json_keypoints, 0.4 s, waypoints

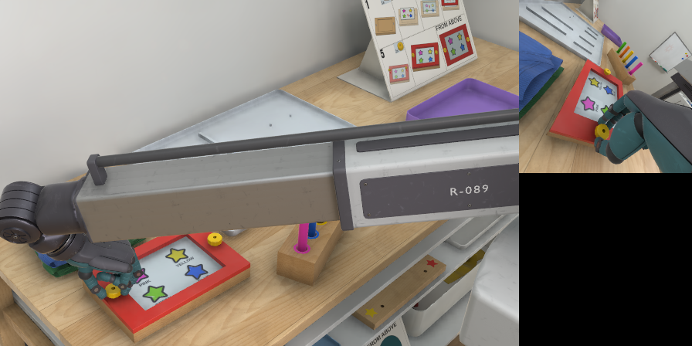R 618 400 54, -1 -1 -100, -34 -94 1, 19, tips 13 29 122, 24 63 123, 6 64 123, -8 28 64, -17 31 56. Base. Camera -114 811 842, 58 -59 -56, -70 -72 3
{"arm": {"points": [618.1, 401.7, 174.1, 624.1, 418.8, 53.9, 610.9, 381.9, 54.3], "thumb": [13.5, 28.9, 122.0], "index": [23.5, 62.7, 122.6], "middle": [5.7, 63.6, 123.0], "ring": [-7.7, 28.3, 64.3], "little": [-16.6, 30.8, 56.3]}, "base": [0.0, 0.0, 0.000]}

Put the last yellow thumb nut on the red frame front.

{"arm": {"points": [617.6, 401.6, 174.6, 623.0, 418.6, 54.4, 610.4, 382.2, 54.9], "thumb": [13.6, 27.9, 122.0], "index": [23.6, 62.9, 121.8], "middle": [5.7, 64.7, 123.0], "ring": [-7.7, 28.3, 65.3], "little": [-15.7, 30.8, 56.3]}, "base": [0.0, 0.1, 0.000]}
